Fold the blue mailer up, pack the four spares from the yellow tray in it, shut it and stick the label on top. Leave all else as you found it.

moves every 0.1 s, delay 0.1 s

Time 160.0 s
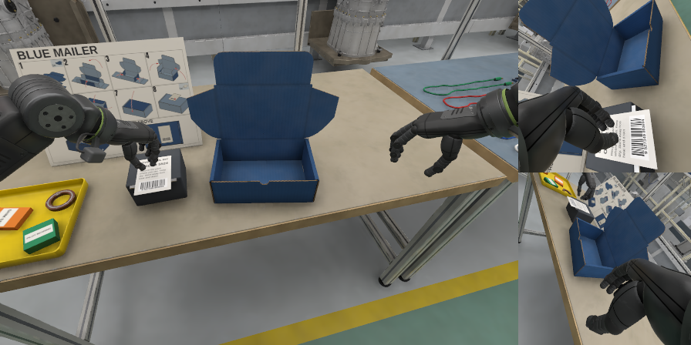C545 R570574327496600504423495564043t513511604i518567605m503567605r490568602l477570592e630553253 L446590346491599508430499428008t513474605i518455606m503451606r489448602l477452592e386568273 E500545

L564500528501526500500t500494500m500505500r500504500e543493549
L564500528501525500500t500494500r500504500
L564501527501525500500t499494500r500504500e551492544
L564501527501525499500t500494498i500504499m500502499r500505500e556491542
L563502527501524499500t501490496i499506498m500503498e560493538
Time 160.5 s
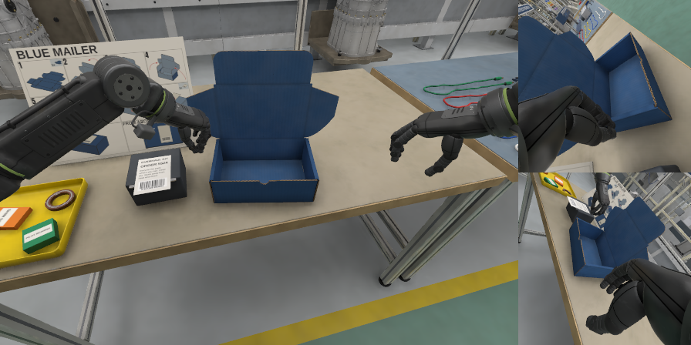C545 R570574327496600504423495564043t513511604i518567605m503567605r490568602l477570592e630552253 L471590357494599510409499458000t513467605i518457606m503458606r489454602l477456592e403566292 E500545

L557509525501522499500t501493497i499505498m500502499e559497532
L548519521501519500500t501496499i500503499m500501500
R499499499 L533531514501513500500t501496499i500503499
L518541507t501496499
L506547503t501496499i500501500
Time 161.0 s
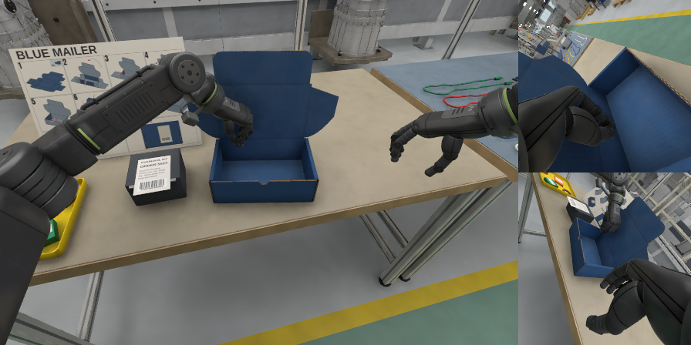C545 R570574327496600504423495564043t513511604i518567605m503567605r490568602l477570592e629552252 L492594366498599511401500486000t512466605i518459605m503459605r489458602l477456592e423565304 E500545

L500548500t501497499
L499542499
L499535499t501496499i499503499
L499528499
L499522499
